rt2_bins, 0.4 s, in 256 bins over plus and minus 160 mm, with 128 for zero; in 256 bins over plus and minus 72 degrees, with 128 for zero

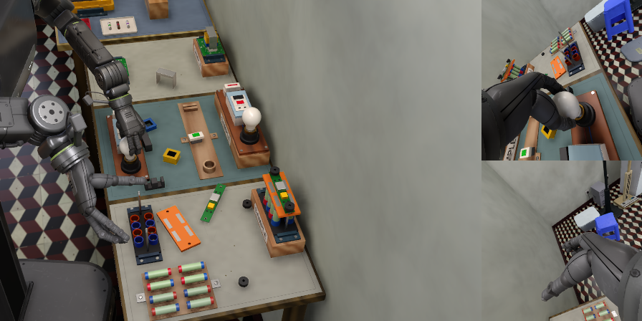R 425 -426 530, 92 0 -39, -19 -88 -43, 81, tips 13 -10 103, 18 89 104, 3 90 105, -11 90 102, -24 88 86. L 313 157 99, 0 1 -100, -60 80 1, 47, tips 11 -7 104, 20 -65 105, 5 -67 105, -8 -35 48, -18 -35 43. Base. Camera 565 -1099 1339, 3 70 -71, 100 2 6

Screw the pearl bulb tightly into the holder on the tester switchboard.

0 128 126 127 128 128 128 0 128 128 128 128 128 128 128 128 128 128 128 128 128 128 128 127 128 128 128 128 47 155 129 127 128 128 128 128 128 128 128 128 128 128 128 128 128 128 128 128
